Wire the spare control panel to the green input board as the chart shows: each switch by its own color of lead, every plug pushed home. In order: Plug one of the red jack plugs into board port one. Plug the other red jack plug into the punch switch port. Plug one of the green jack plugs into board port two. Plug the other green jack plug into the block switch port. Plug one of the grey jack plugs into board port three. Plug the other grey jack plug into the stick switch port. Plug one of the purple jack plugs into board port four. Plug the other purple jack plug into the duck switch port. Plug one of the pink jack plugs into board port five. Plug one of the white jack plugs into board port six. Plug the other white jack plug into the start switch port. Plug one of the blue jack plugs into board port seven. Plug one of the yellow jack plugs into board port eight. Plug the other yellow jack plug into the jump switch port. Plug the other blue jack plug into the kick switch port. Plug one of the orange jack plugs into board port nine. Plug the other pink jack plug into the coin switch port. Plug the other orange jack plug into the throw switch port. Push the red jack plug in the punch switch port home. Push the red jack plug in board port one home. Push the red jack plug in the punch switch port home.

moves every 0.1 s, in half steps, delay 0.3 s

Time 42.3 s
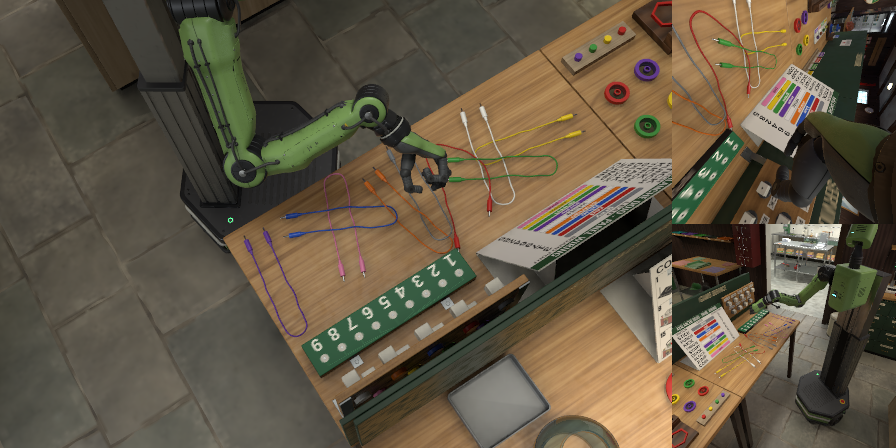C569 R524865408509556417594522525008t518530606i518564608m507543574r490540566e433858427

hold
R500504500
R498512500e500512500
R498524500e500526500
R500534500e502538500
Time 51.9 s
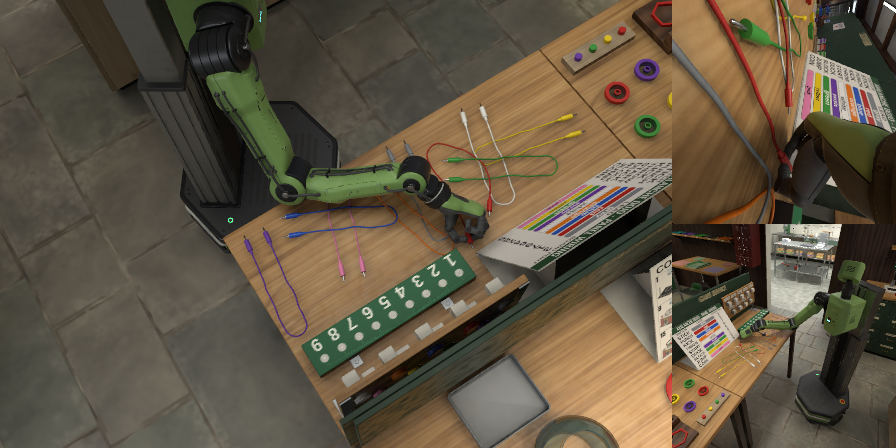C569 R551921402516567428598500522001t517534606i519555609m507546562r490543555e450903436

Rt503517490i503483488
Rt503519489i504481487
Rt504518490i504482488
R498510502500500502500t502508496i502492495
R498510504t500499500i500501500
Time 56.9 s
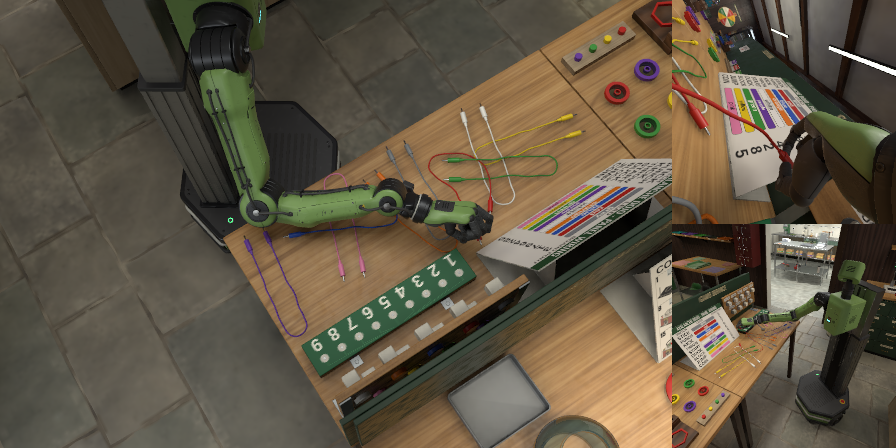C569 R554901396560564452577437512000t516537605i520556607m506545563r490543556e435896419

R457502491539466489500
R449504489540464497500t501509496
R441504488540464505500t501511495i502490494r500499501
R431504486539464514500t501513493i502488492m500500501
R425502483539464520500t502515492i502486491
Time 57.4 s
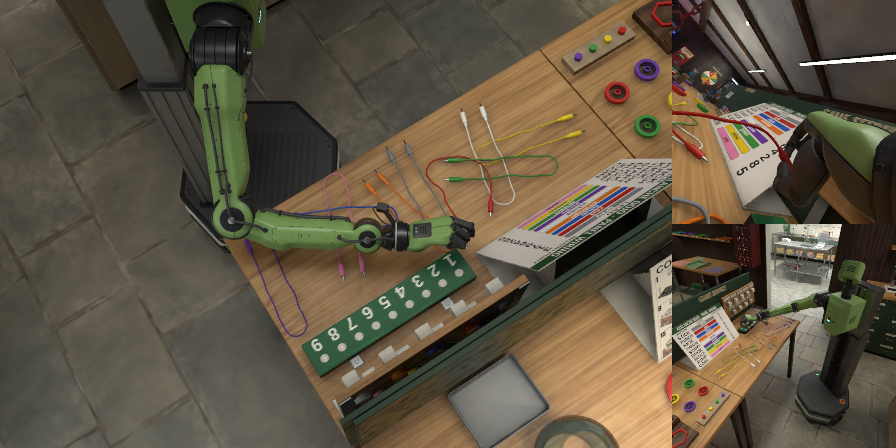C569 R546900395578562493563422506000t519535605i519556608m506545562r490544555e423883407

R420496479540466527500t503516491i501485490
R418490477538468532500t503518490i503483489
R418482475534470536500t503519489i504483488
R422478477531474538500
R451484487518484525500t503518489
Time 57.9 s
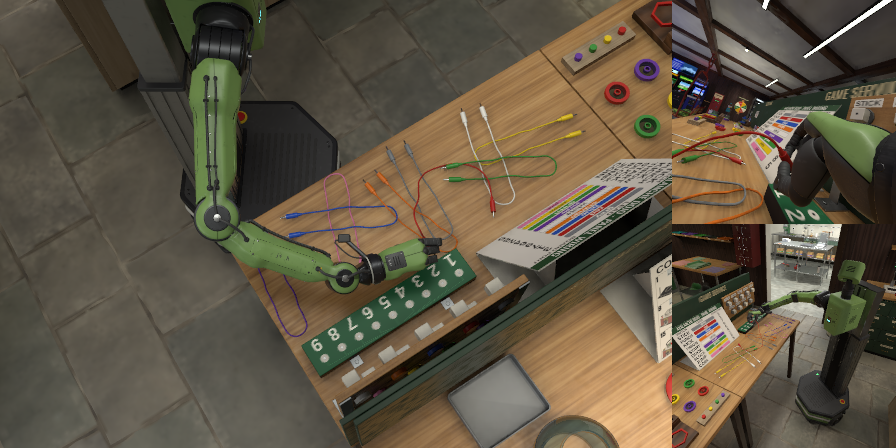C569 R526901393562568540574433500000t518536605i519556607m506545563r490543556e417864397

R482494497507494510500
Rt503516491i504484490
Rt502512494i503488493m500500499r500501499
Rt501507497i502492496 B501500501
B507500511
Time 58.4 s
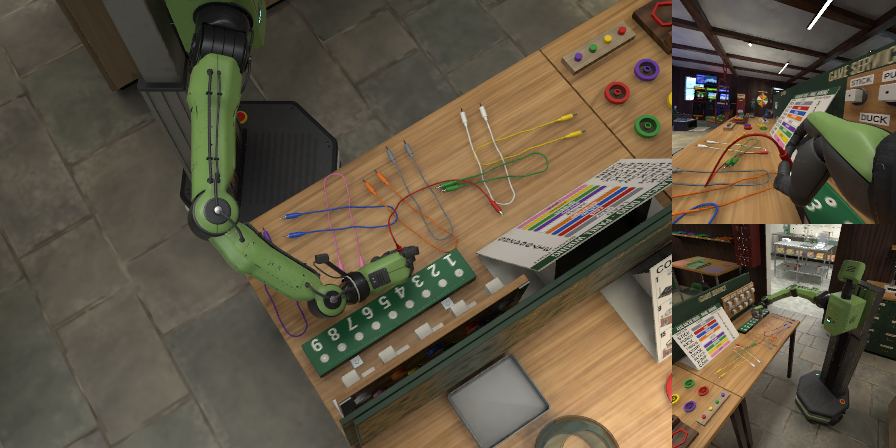C569 R512898390540569561586449502000t518537605i519556607m506545563r490543556e418851394

B518500528
R506502504i501492495 B530501545
R510502505 B536502553
B535502552
B527501540
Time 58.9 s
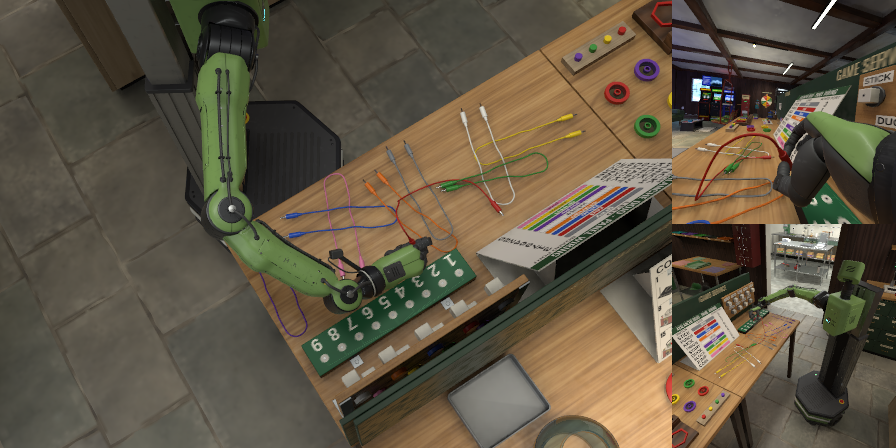C569 R523897395537569563586449506000t518536605i520556608m506545562r490544555e426851394

B515500521
R492496497
R492498495
hold
R502500502500500500500
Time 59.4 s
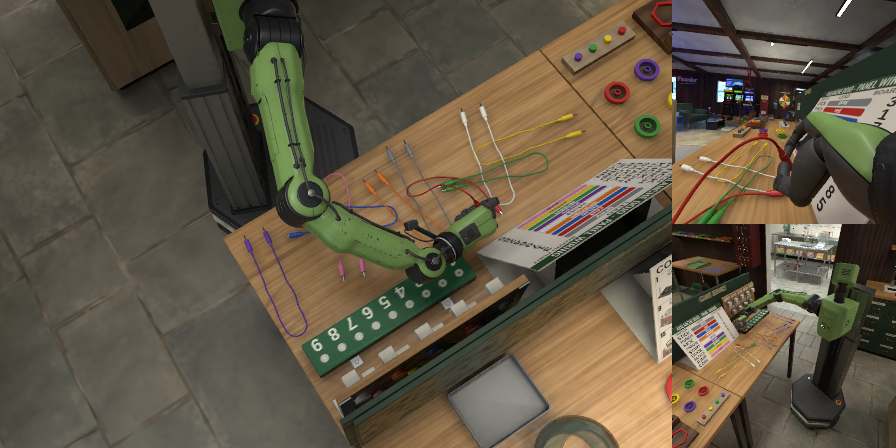C569 R555898415527569567584450519000t518536605i519556608m506545562r490544555e461850400

R502500502
hold
hold
hold
hold
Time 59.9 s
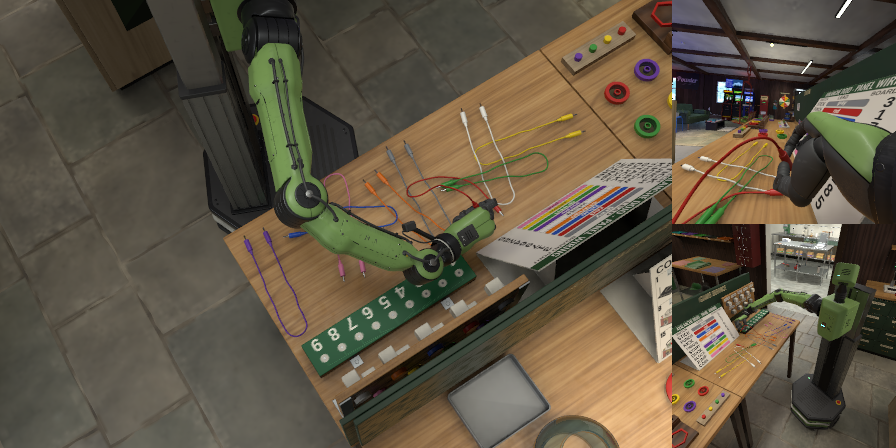C569 R554898414527569567584449518000t518536605i519556608m506545562r490544555e461851400

hold
hold
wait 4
R480504469513506519500
R462508436524512537500
R459510422527520542500
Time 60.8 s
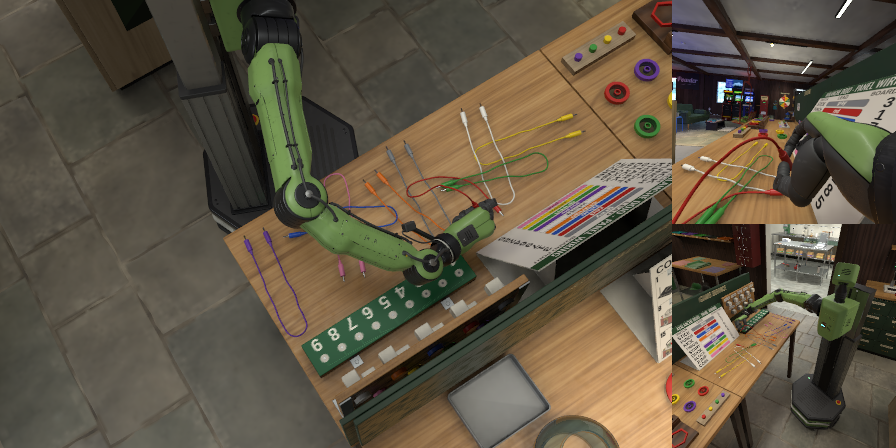C569 R554898414527569567584449519000t518536605i519556608m506545562r490544555e461851400

R467514426525526540500t501510495i501490494m500500501r500499501
R475520427521532539500t501512494i502488493
R483522427518538537500i502489493
R490522431514538531500t501509496i502491495
R492522440510534523500
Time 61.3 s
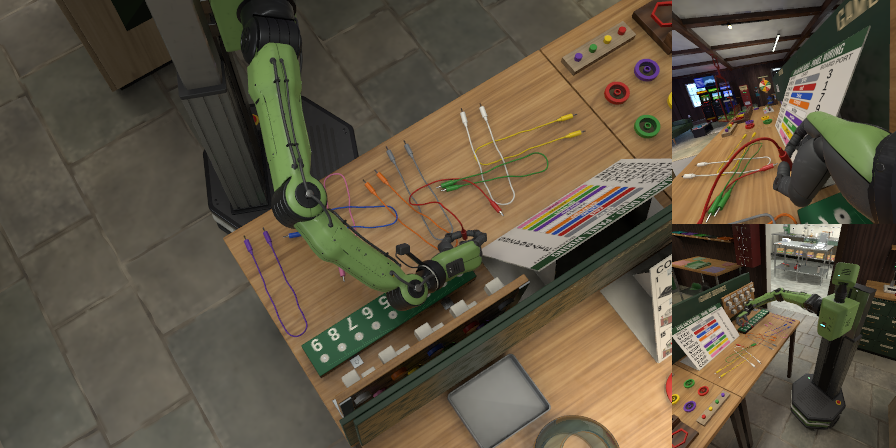C569 R545901396520560577598480491000t518536605i519556607m506545563r490543556e460849400

R496514464505522514500t502508497
Ri500492495
Rt502508496
hold
R500500500500500500500
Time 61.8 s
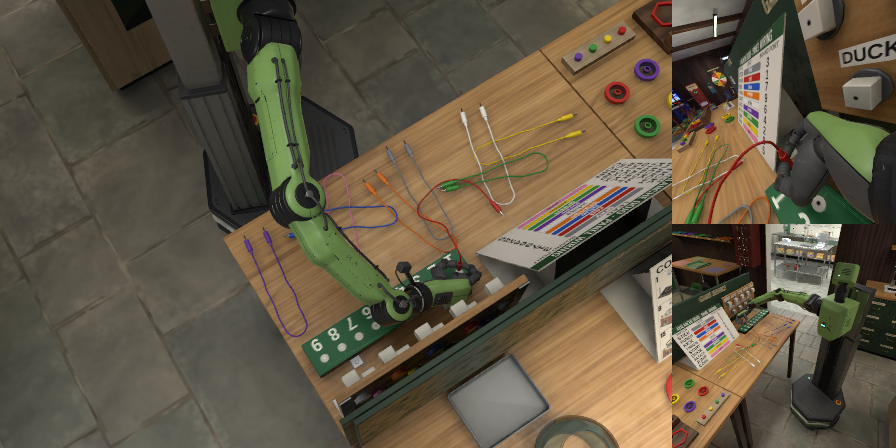C569 R543905384528558577594499467000t518536606i519556607m506545563r490543556e459849399

hold
hold
hold
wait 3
R505506508482490505500
R509514511467484510500
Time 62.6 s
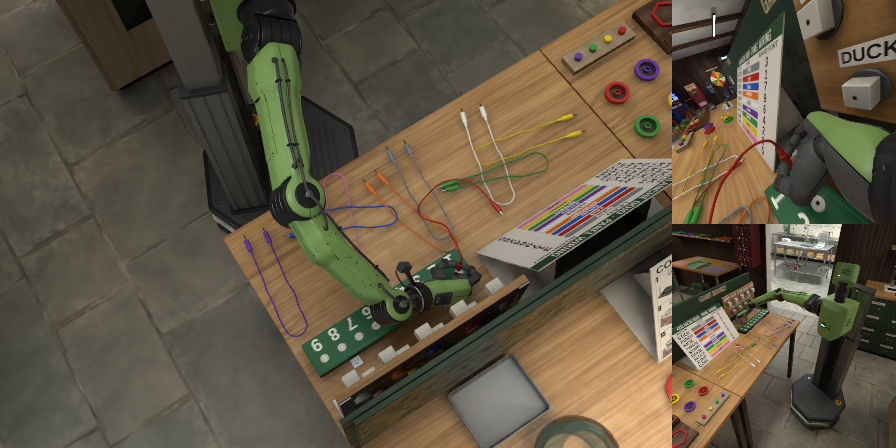C569 R543905384528558577594499467000t518535606i519556607m506545563r490543556e459849399

R509518509474490508500t501510495i502491495
R502518506490500503500t501508496i502492496
R500516500498504500500
R500512498500504500500
R500510500500504500500
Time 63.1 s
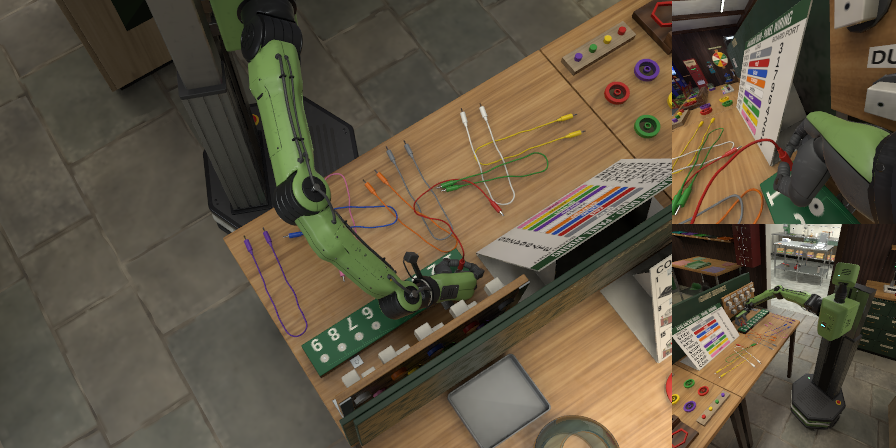C569 R544908385520571568596499473000t518536606i519556607m506545563r490543556e462844399

R500508500500504500500
R498508494500504500500
R497506490500506500500
R497504492
Rt501509495i500491494
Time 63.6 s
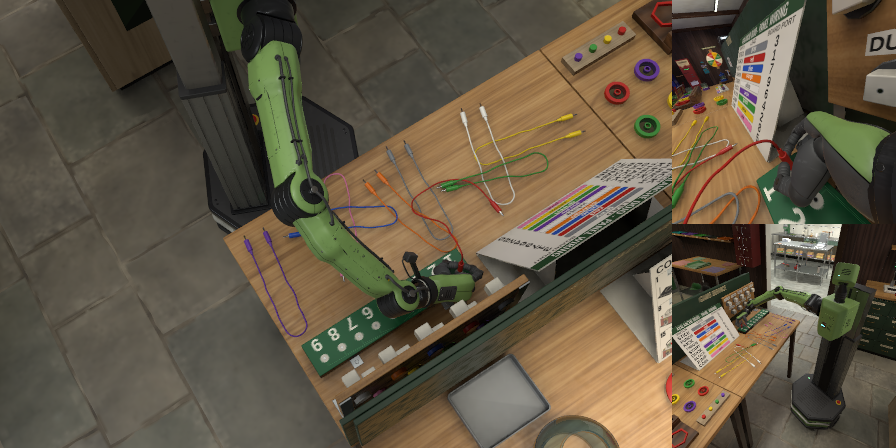C569 R544911385522571567595499470000t518536605i520556607m506545563r490543556e461846399

Rt501512494i501489493
Rt502513493i503487492
Rt502515492i503485491
Rt502518489i504483488
Ri504482488
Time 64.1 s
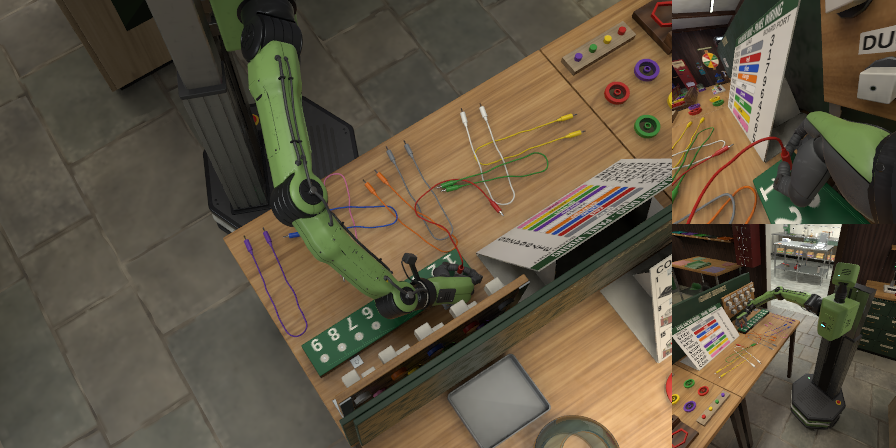C569 R544912384524571567595499468000t518536605i518557607m506545563r490543556e460846399

Rt502518489i504482487
hold
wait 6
R496506494500502500500
R492510493500504500500
R492512497
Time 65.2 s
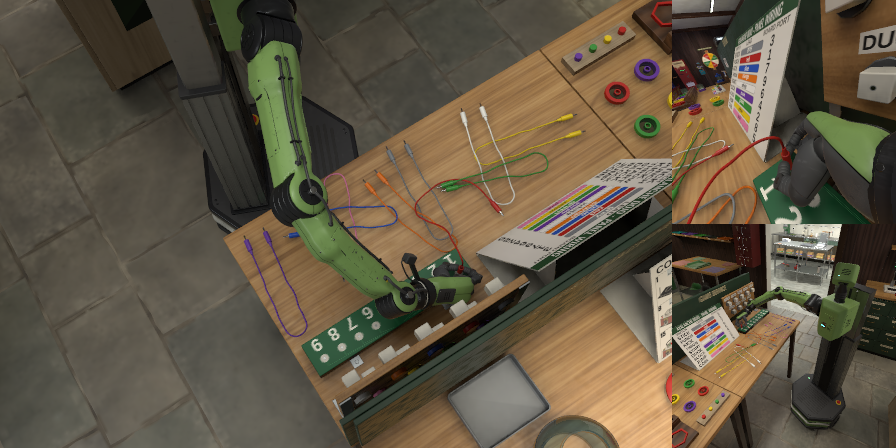C569 R544912384524571567595499468000t518537605i519557607m506545563r490543556e460846399

R494510500500500500500
R496510500500502502500
R500510496500506502500
R498510494
R494512494
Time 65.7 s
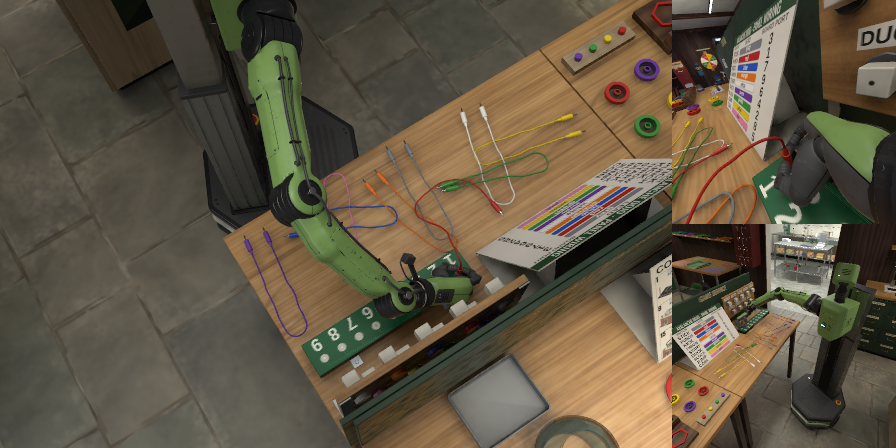C569 R543913384525570567594498467000t518537604i519557607m506545563r490543556e460847399

R494512494
R496514496t502516491
hold
R496512494500502500500
hold
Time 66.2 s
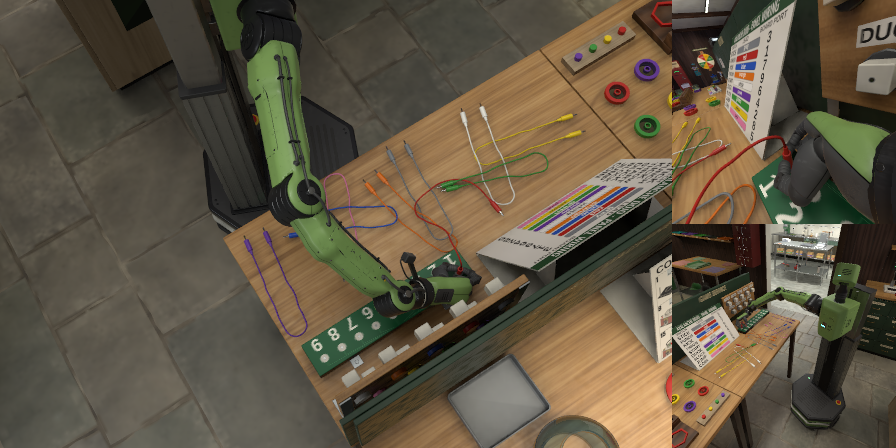C569 R544914384526571566594499465000t519537604i519557607m506545563r490543556e459848399

hold
R498506498t501512494i503485491
R500502500502498500500t500504498i501495497
R495492488t500499500i500501500
R490478477502496500500t500498500i500502500
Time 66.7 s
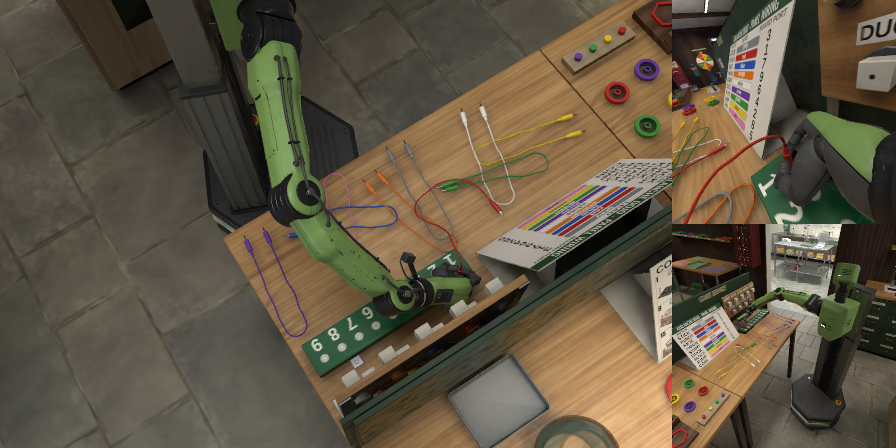C569 R544915384526571566593498464000t519537604i519557607m506545563r490543556e459848399

R491452483504488494500t500497500i500502499
R492428505507476486500t500496501i499504500m500500501r500500501
R494426532507464480500t499497501i499505500m500499505r500498505
R492436557504454476500t499498501i499503501m500500506r500497506
R489458579498448476500t499498501m500500506r500498506
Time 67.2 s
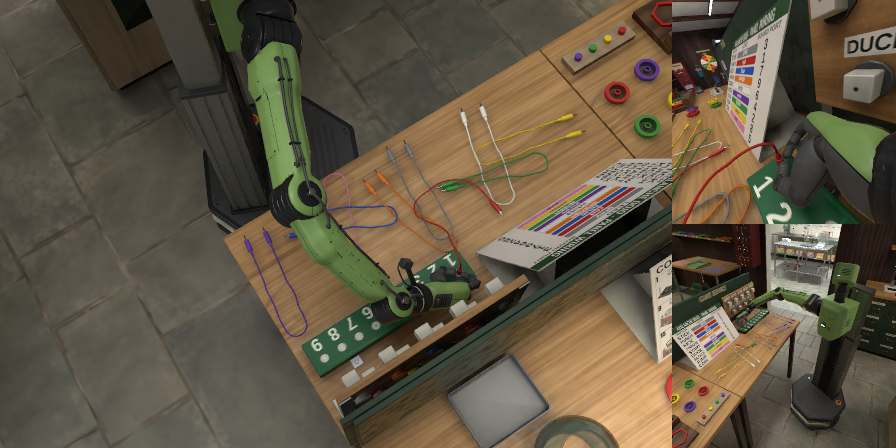C569 R542910381525569568595497468002t519534604i519559607m506545563r490543556e460847399

R488480591495448478500m500500505r500500505
R486502601493450482500m500500502
R482514599491454485500m500500502r500500502
R486512565493470490500m500500502
hold
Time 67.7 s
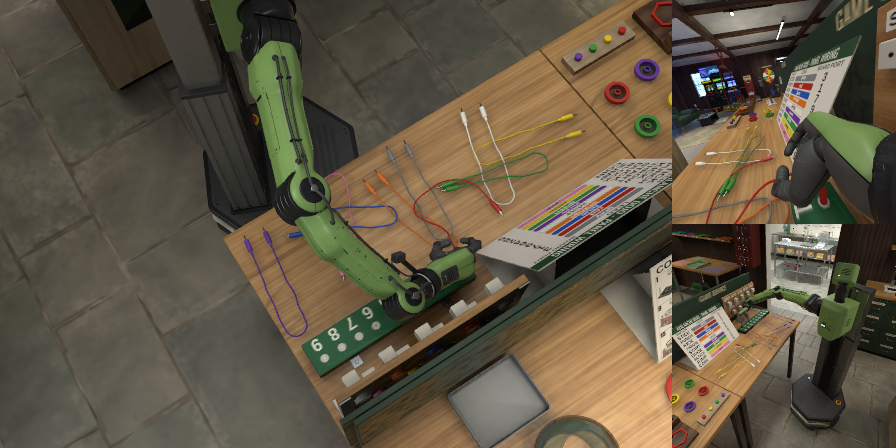C569 R540896397508566575597478509009t518530606i518564608m506544571r490540564e462844399

R498500502
Rm500499501
hold
hold
R500498500
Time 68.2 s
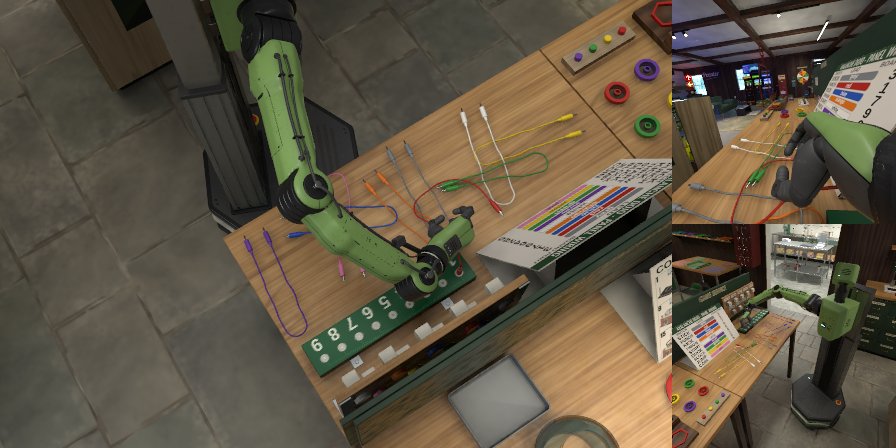C569 R537898410496569573591472531009t518530606i518564608m506544573r490540566e464842399

R500490500e500492500
R500478500e500480500
R500468502e500468500
R498460502e500462500
R498450502e500456500
R498442500e502452500
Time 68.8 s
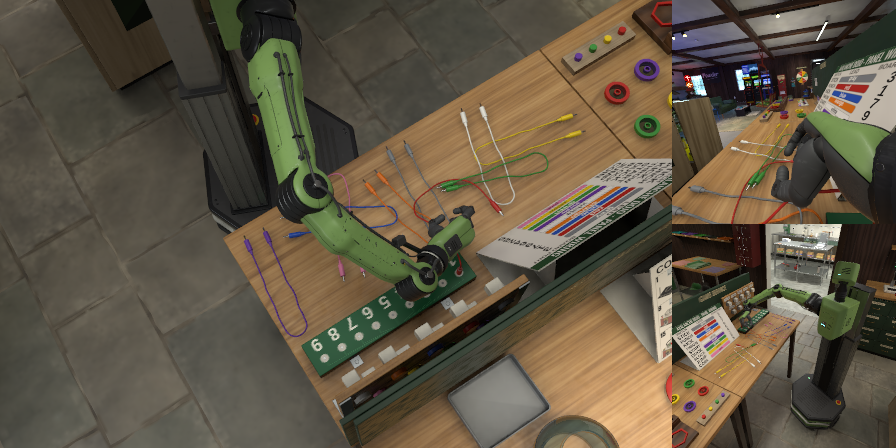C569 R537896410497569573591472531008t518530606i518564608m506543574r490540566e464840399

R498444502e502452500
R498450502e500454500
R498454502e500456500
R498456502e500456500
R498452502e500456500
